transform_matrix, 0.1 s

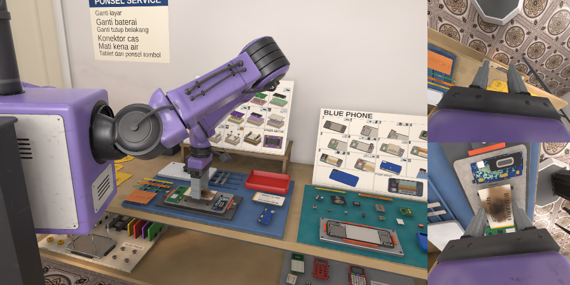R 392 -339 59, 0 1 -100, -95 30 0, 57. L 327 72 141, 0 0 -100, 0 100 0, 40. Camera -515 -399 527, 95 2 -32, 2 -100 1
right matrix: -0.301 -0.954 0.004 0.392 -0.954 0.301 0.011 -0.339 -0.011 -0.001 -1.000 0.059; gripper: 0.057
left matrix: -1.000 -0.001 -0.001 0.327 -0.001 1.000 -0.002 0.072 0.001 -0.002 -1.000 0.141; gripper: 0.040

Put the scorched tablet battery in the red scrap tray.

right matrix: -0.276 -0.961 0.004 0.394 -0.961 0.276 0.011 -0.343 -0.011 -0.001 -1.000 0.061; gripper: 0.047
left matrix: -1.000 -0.001 0.000 0.327 -0.001 1.000 -0.002 0.073 0.000 -0.002 -1.000 0.141
